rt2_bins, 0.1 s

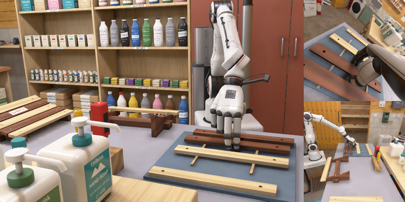R 570 -50 38, -1 1 -100, 92 -38 -1, 48, tips 21 32 176, 34 101 178, 9 101 178, -14 57 94, -30 55 85. Base. Camera 1628 -311 483, -96 -2 -26, -1 100 -4

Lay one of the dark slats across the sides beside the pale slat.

0 128 128 128 128 128 128 169 128 129 128 128 128 128 128 127 128 128 128 128 128 128 128 128 128 128
